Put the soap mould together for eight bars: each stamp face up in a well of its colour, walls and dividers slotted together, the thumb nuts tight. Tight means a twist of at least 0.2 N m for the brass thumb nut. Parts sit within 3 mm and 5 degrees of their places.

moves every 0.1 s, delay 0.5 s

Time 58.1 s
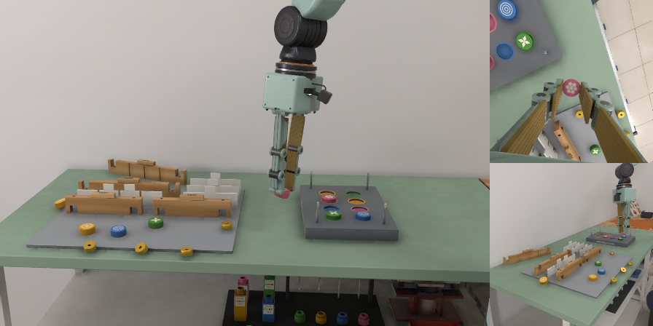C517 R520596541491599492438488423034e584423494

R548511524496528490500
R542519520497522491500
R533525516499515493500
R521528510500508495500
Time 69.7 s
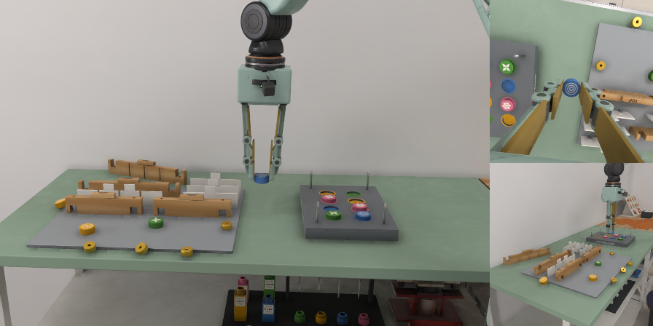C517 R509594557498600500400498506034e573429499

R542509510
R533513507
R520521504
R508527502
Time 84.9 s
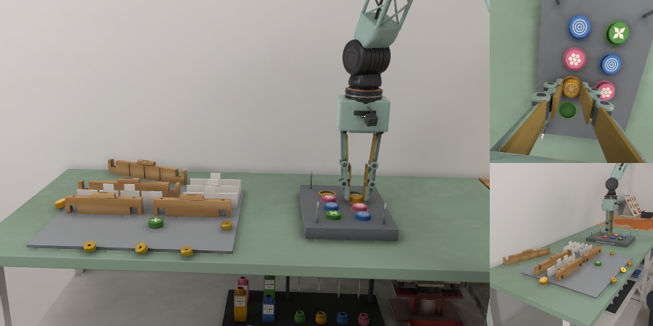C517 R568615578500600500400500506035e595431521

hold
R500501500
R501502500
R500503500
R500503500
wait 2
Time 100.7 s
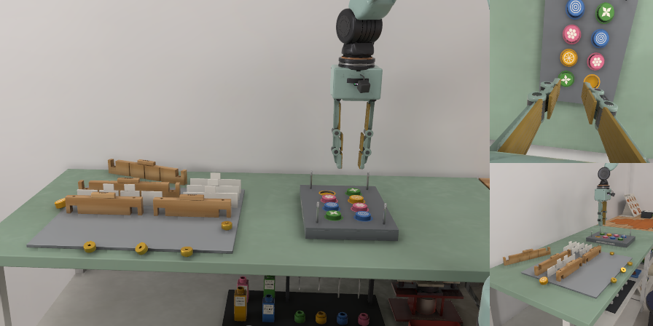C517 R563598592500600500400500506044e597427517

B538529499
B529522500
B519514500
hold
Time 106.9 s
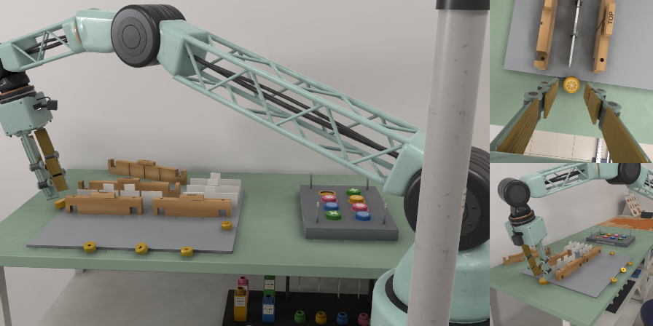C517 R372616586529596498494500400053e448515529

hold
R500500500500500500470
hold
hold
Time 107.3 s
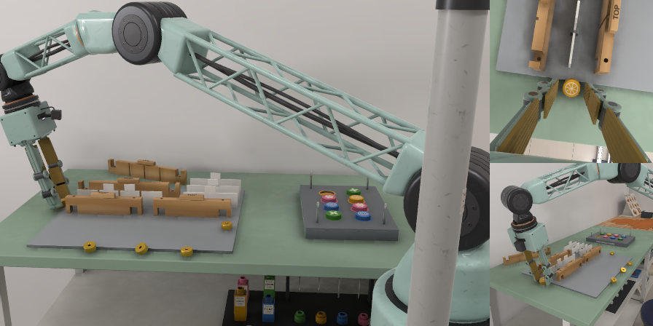C517 R374621586528596498494500400053e449514529

hold
hold
hold
hold
hold
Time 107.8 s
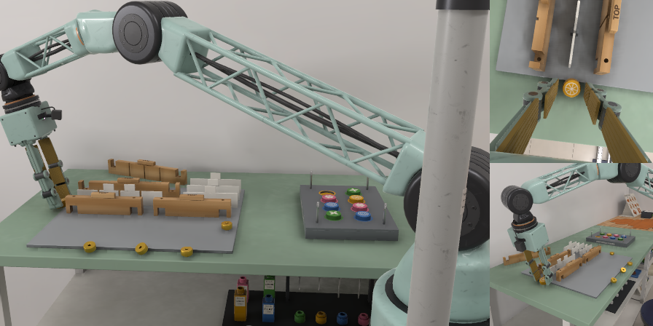C517 R373621586528596498494500400053e449513529

R500495500
R500488500
R500477500
R501470500
R504462500
R509459500500501500500
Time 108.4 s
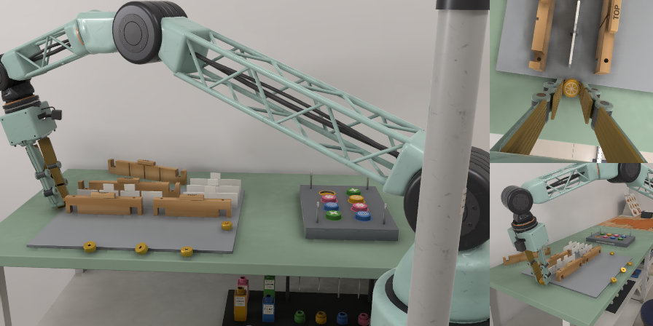C517 R374621586528596498494500400034e449513529

R521464501500504500500
R534473501501506500500
R544482502501508501500
R550487502502511502500
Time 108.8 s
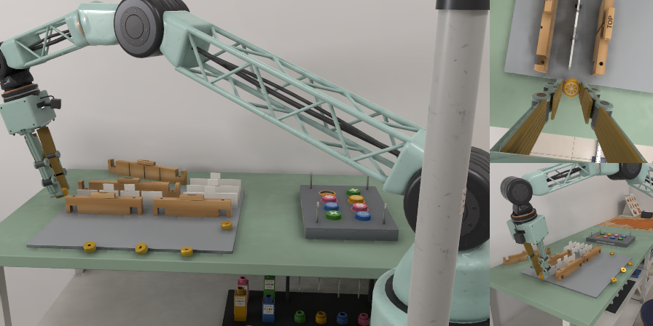C517 R374612586527596498494500400034e451509529

R553493502503513502500
R554496502504515501500
R555498502504515501500
R555498502503515501500
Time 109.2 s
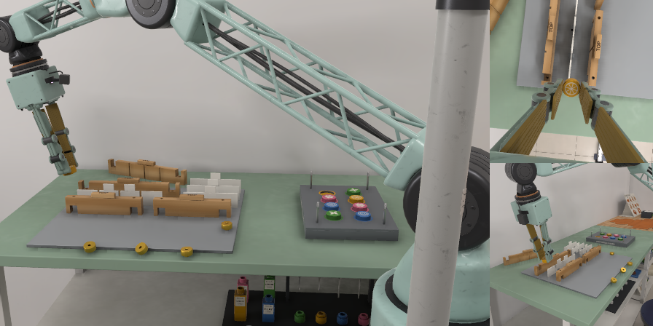C517 R382598586527596498489501401034e459493527

R555498502502516502500
R555499502502516502500
R555499503503515501500
R555498502503515501500
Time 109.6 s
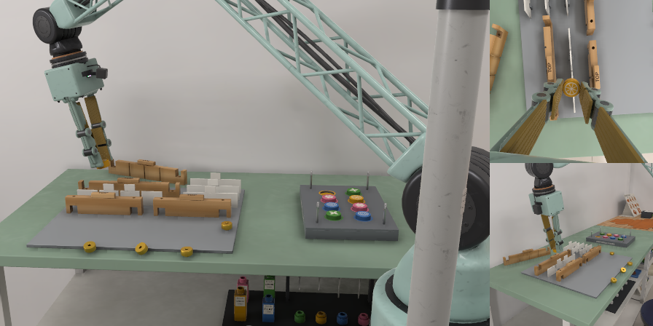C517 R405594587523597499470506405034e476470525

R555499502502516501500
R555499502502516501500
R555499503502515501500
R555499503502515501500
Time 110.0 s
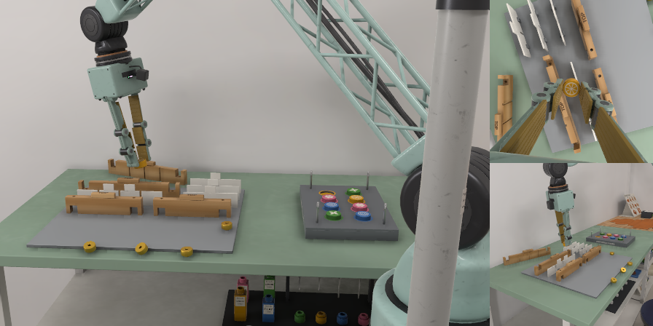C517 R430594588518598498448508415034e494454524

R555499502502516501500
R555499502502516501500
R556499502501516501500
R555499502501515501500
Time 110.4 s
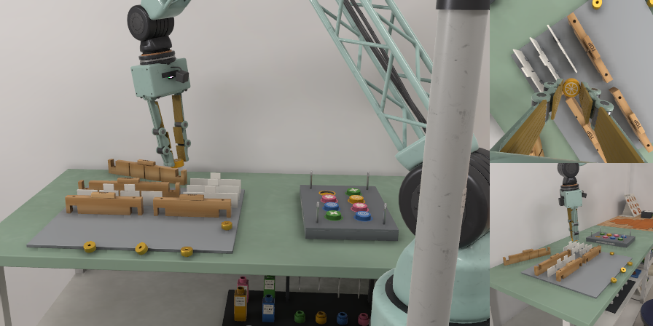C517 R454594589514599499429509430034e511442522

R555499502501515501500
R555499502501516501500
R555500503501516500500
R555500503501516500500
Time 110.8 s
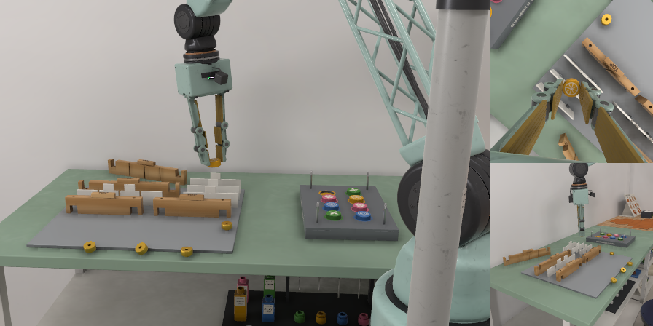C517 R478594590509600499414507450034e527434520

R555500503501515500500
R555500502501514501500
R555501502501512500500
R554503502500510499500
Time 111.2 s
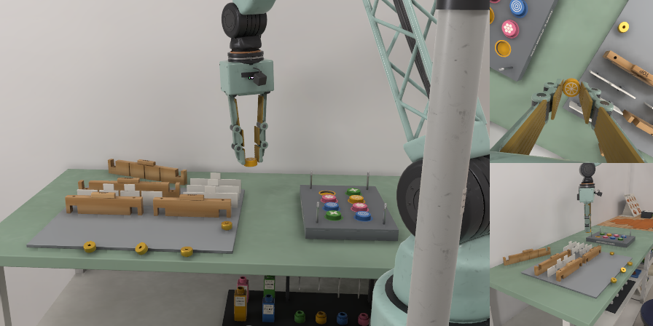C517 R502594591504600499404504472034e542428518

R548507503500507498500
R540510502500503498500
R527517502
R514525501
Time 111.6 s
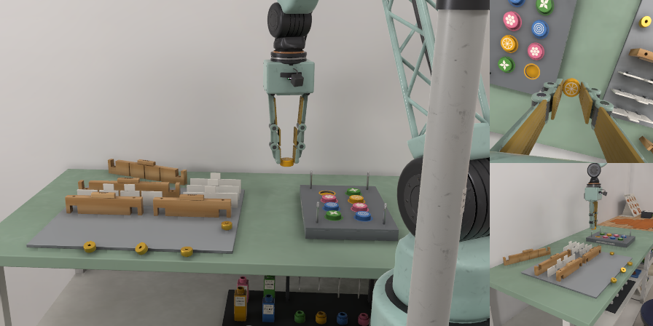C517 R527594592500600500400500495034e556424516

R504529501
R500529501
R499522500
R499514500
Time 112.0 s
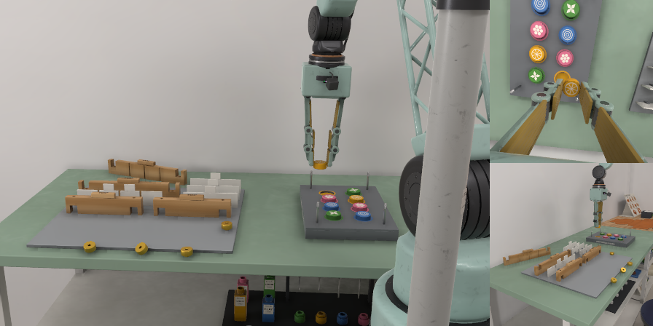C517 R548597593498600500400498506034e566424517

R500506500
R500503501
hold
hold
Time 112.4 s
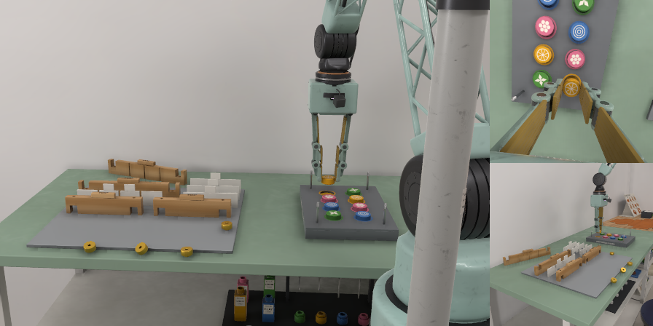C517 R552609593500600499400500506034e565428526

hold
hold
R500502500500501500500
R500504500
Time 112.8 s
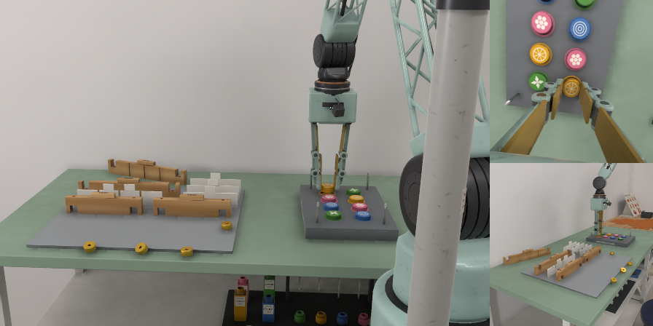C517 R551613593500600500400500506034e564430529

R500505500
R500504500
R500504500
R500504500
R500504500
hold
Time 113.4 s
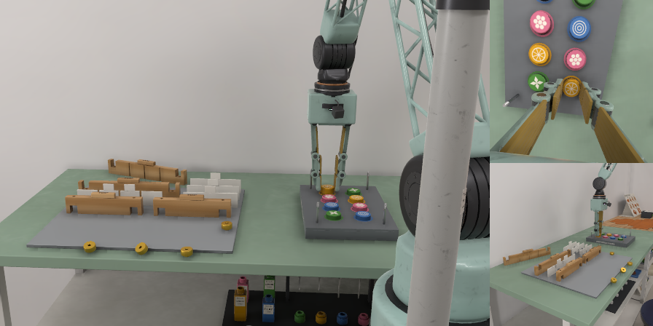C517 R551614593500600500400500506034e564430530

R500500500
hold
hold
hold
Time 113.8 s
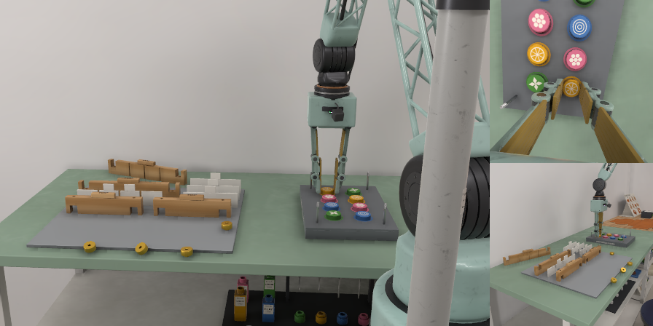C517 R551616593500600500400500506034e564431532

hold
hold
R500500500500500500510
hold
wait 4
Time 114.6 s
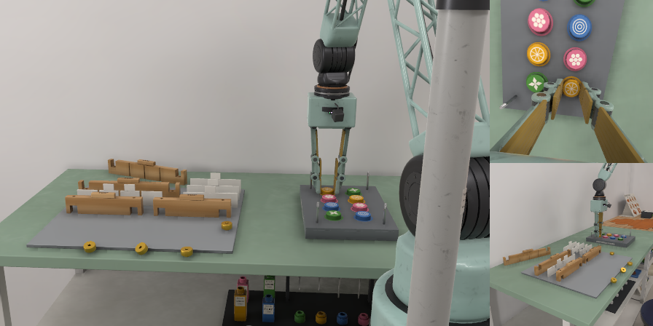C517 R551616593500600500400500506034e564431532

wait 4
R500495500
R500488500
R500479500
R499473500
R498471500
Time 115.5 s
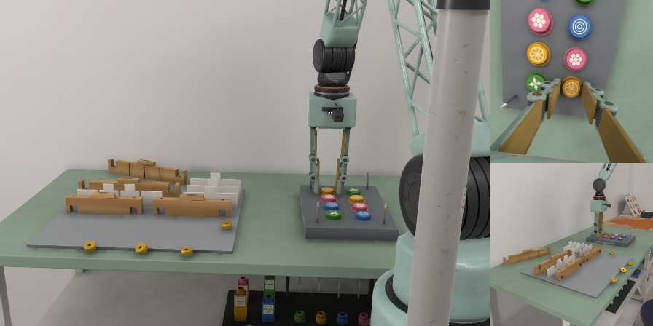C517 R551616593500600500400500506044e564431532

R495472502499499500492
R485479507499498500500
R472484512500497500500
R459491517500494500500
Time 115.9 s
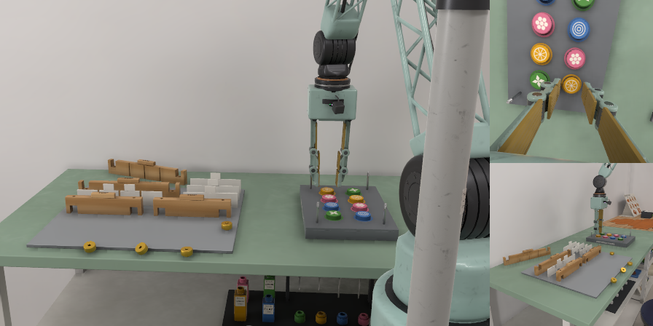C517 R551609593500600500400500506044e565429527

R452495520499490500500
R449498522499487501500
R449500522500485501500
R449500521501484502500
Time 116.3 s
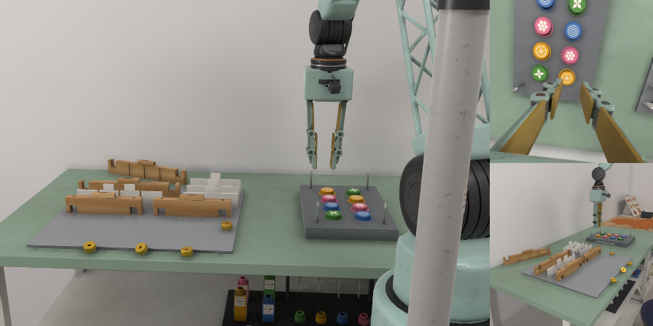C517 R547598595500600500400500504036e565425519

R449502521501485502500
R450501521501485502500
R449501522500485502500
R449501521500485502500
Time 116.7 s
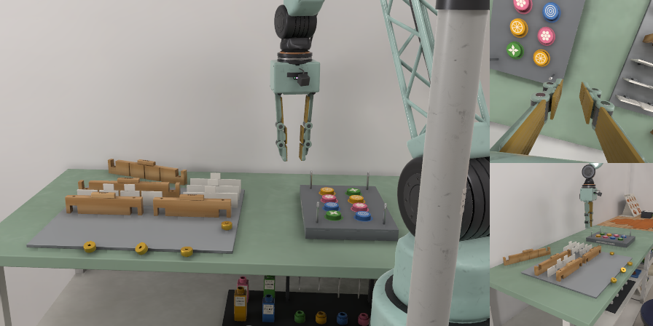C517 R526595604501600499401501489036e555428524

R449501522501484502500
R449501522501484502500
R450501521501485502500
R449502521501485502500
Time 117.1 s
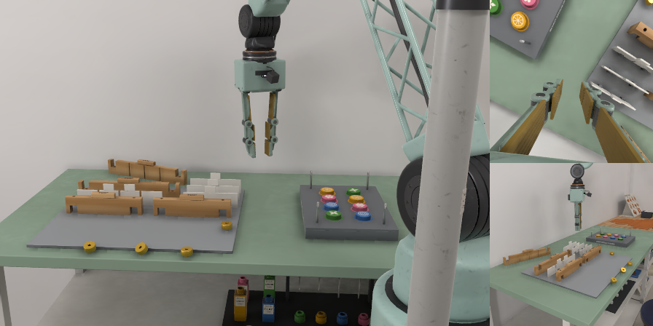C517 R504595613502600499406501466036e543434530

R449501521501485502500
R449502522501485502500
R449502522501485502500
R450502522501485502500
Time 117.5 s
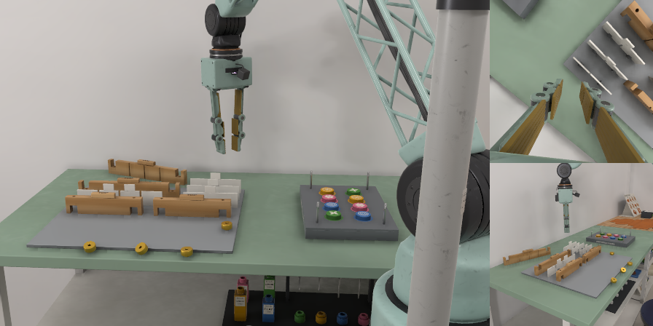C517 R482595622502600499416501445036e531443538

R449502522502485503500
R449503522502485503500
R450506521501486502500
R454512520501490502500
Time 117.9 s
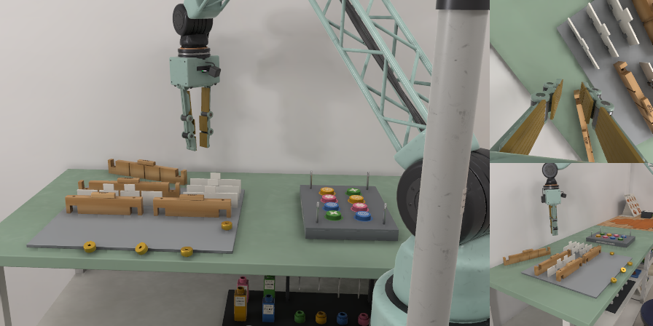C517 R460595631502600499431500428036e518454545

R460516518502493502500
R470519513502496502500
R480521508
R491517505
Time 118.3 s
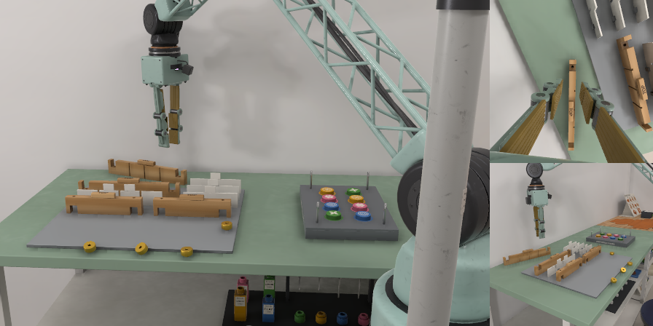C517 R437596640501600499449500414036e505468552

R497511503
R500505501
hold
hold
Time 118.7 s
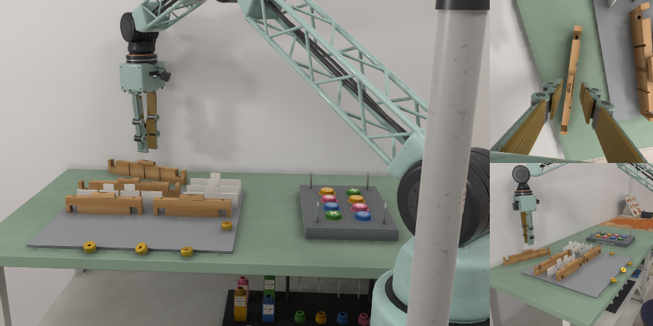C517 R422602646502600499457500410036e493484559

hold
R500504500
R500508500
R500514501
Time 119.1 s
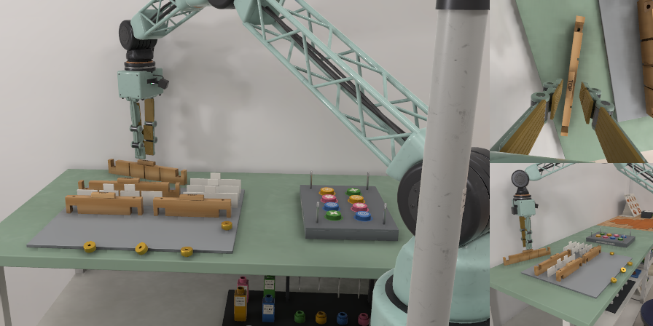C517 R420607647500600500457500410036e492488560

R500518501
R500520500
R500517500
R500511500
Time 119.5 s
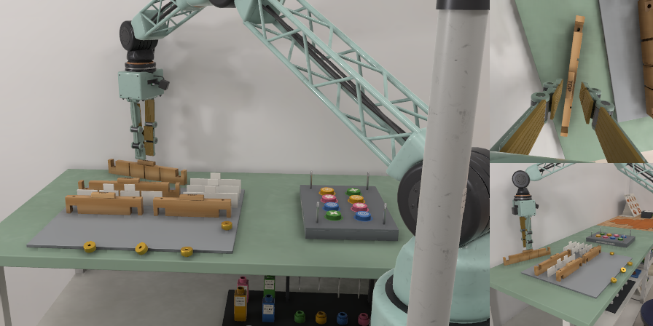C517 R421608647500600500457500410036e492487560

R500507500
hold
R500501500
hold
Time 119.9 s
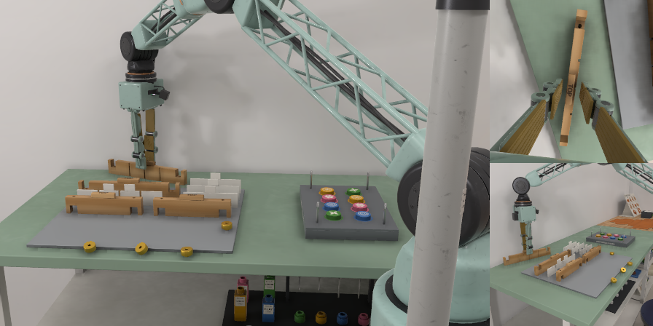C517 R421615647500600500457500410036e491490561

R500500500500500501471
hold
hold
hold
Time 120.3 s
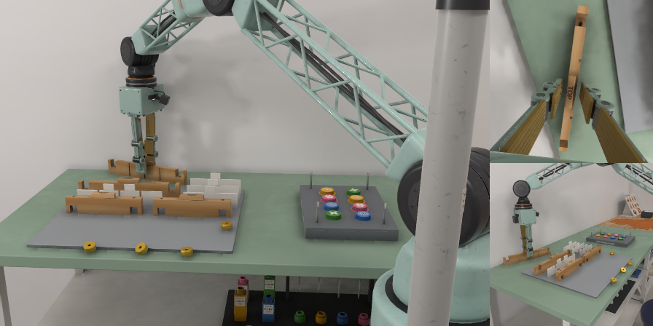C517 R420618647500600500457500410036e490491562

hold
hold
hold
hold
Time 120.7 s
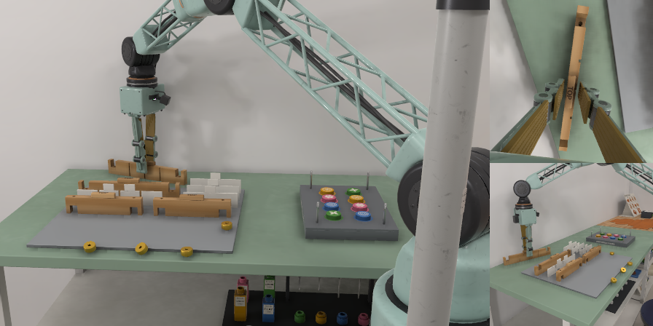C517 R421618647499600500457500410023e491491562

R500495500
R500488500
R500478500
R500470500
R500463499
R502460499
R511463495
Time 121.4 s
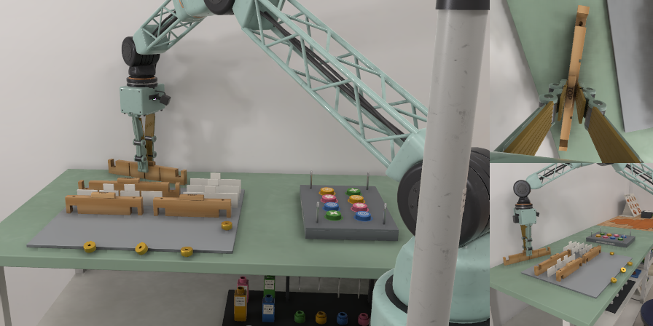C517 R421617647499600500457500410017e491491562

R522470489499502499500
R534479483499505500500
R543485479499507500500
R548491477499509499500
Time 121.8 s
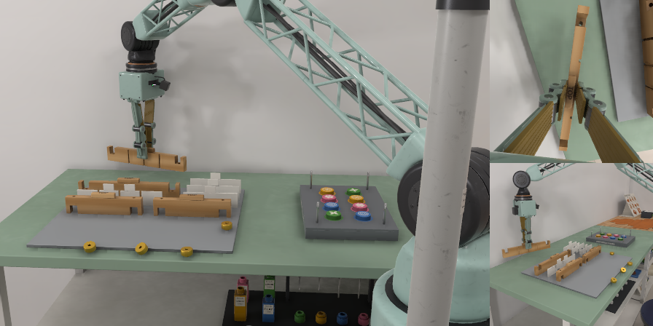C517 R421605647499600500457500410017e493486559

R548495476499510498500
R548498476498511498500
R549498476498512498500
R549499476498512498500
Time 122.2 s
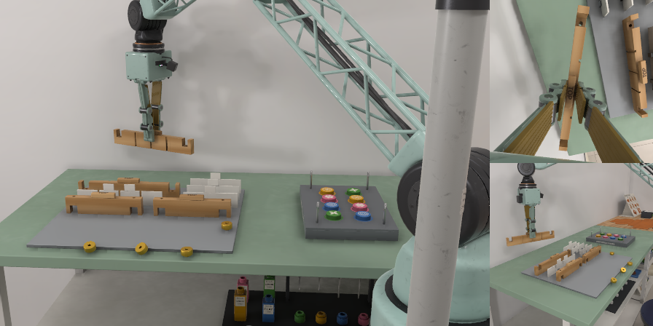C517 R429592643499600501454500411017e500473554

R548499476498512498500
R548499476498512498500
R549499477498512498500
R549499476499512498500
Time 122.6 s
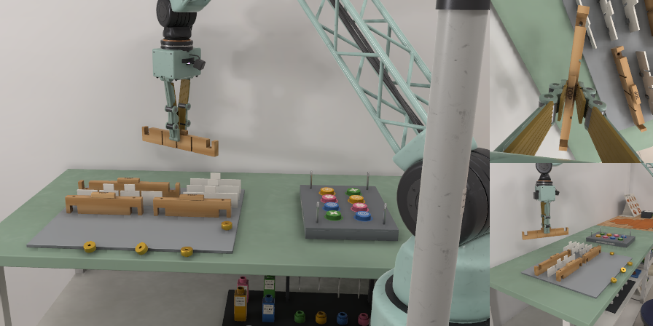C517 R450590633498600502441500419017e514455544

R549499476499512498500
R548499476498512498500
R548500477498512498500
R548500477498512498500
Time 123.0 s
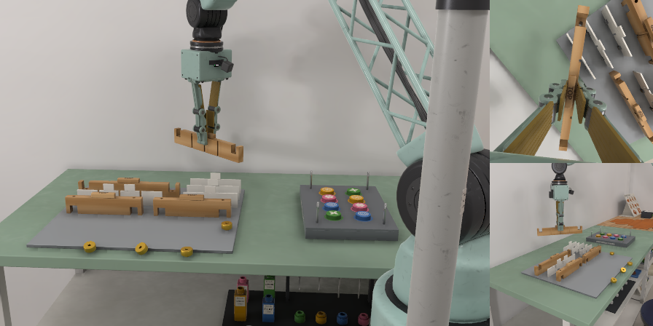C517 R472590622498600501427500432017e527443536

R548499476499512498500
R548499477499512498500
R549499476498512498500
R549499477498512498500
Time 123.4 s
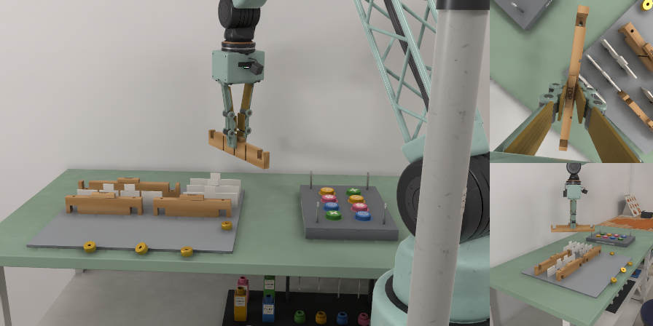C517 R493590612498600502416499446017e540434527

R548499477499512498500
R548499477499512498500
R549500477499512498500
R549500477499512498500
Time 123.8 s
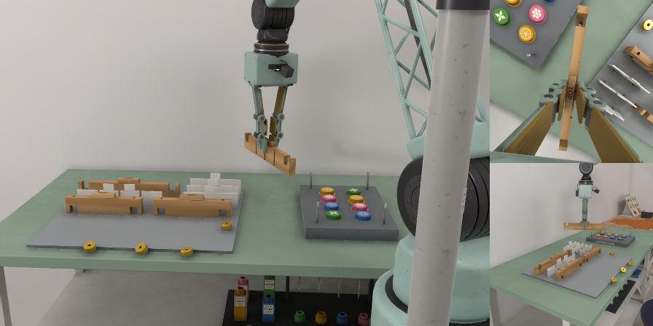C517 R514590601498600502407499463017e551427519

R548499476498511498500
R548500477498511498500
R548502477499510497500
R545503479499507497500
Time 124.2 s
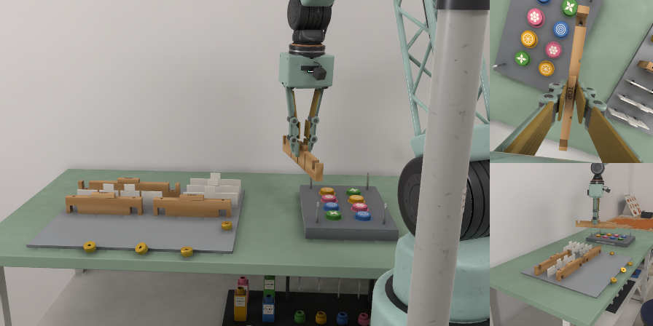C517 R536590591498600502402498480017e562421510

R540505481499504497500
R532509486
R523511489
R513511495
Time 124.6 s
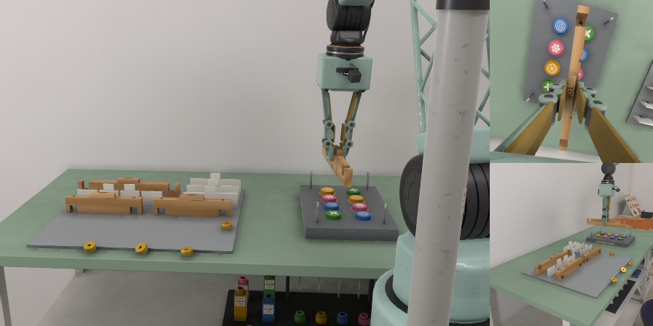C517 R557590581497600501400497498017e572417502

R506509498499500498500
hold
hold
hold
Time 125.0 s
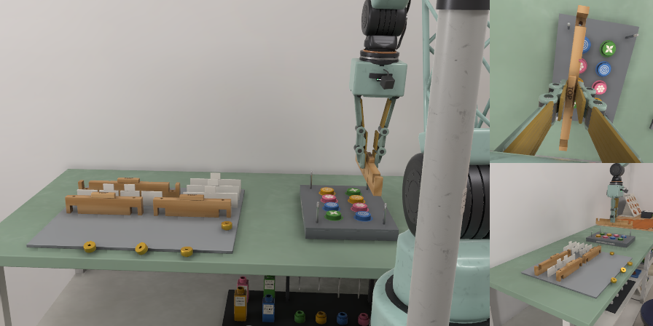C517 R574592572498600502400497505017e579416497

R500500501
hold
hold
R500500500
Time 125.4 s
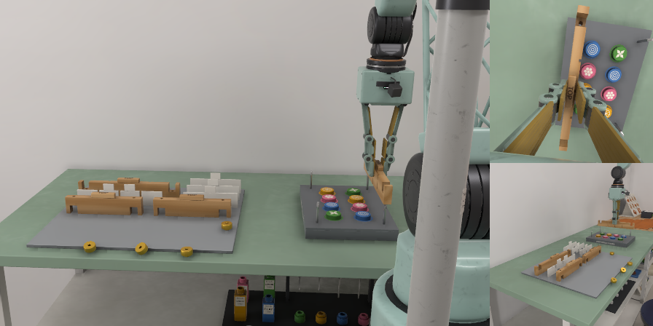C517 R578596570500600500400500505017e579417500

R500501500
R501502500
R501504500
R500505500
R499505500
R500505500501500500500
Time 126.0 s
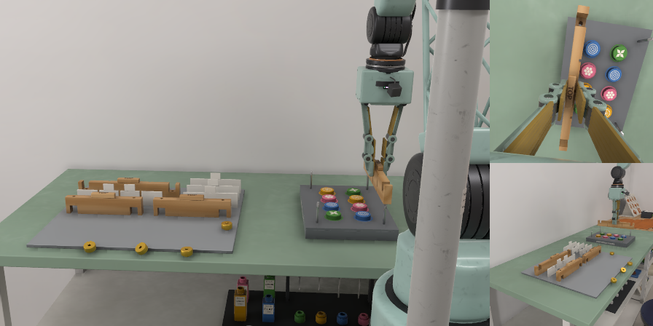C517 R578596571500600500400500505017e579417500

R500505500
R500504500
R500504500
R500505500
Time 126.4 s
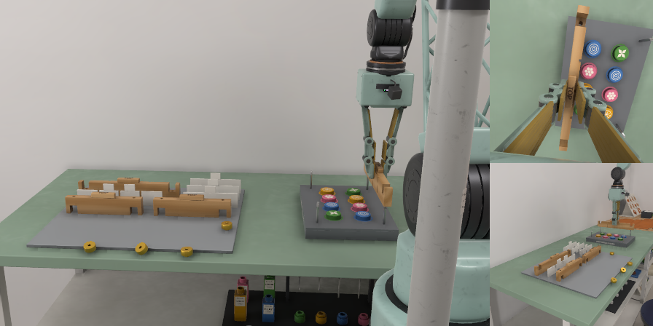C517 R578598571500600500400500505017e579417502

R500505500
R500505500
R500505500
R500505500
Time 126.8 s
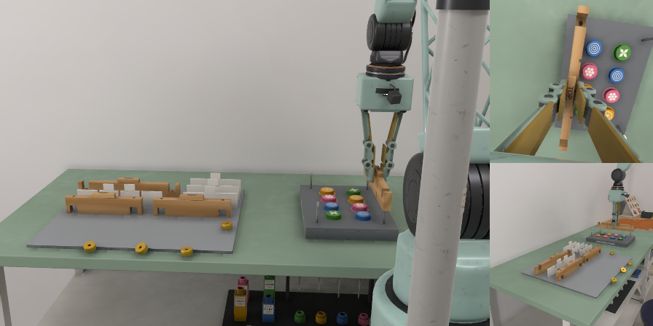C517 R578600571500600501400500505017e579418504

R500505500
R500505500
R500505500
R500504500
